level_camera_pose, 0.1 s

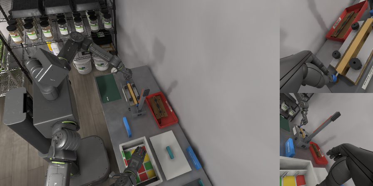R 42 937 267, 17 89 42, 34 -45 83, 81, tips 13 -11 103, 18 89 104, 3 89 105, -11 90 102, -24 88 86. L -26 1031 890, 0 100 0, -100 0 0, 0, tips 12 -34 104, 14 -42 105, 6 -37 57, -8 -35 51, -18 -34 46. Base. Camera 1978, 5 80 59, 100 -7 0
R511734317517589542534455583081t500500500i500500500m500500500r500500500l500500500 L494758472500600500400500500000t500500500i500500500m500500500r500500500l500500500 B500500500

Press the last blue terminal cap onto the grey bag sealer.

R510734317517589542534455583081 L493757473500600500400500501008t501511500i499486500m500500505r500500503l501501500
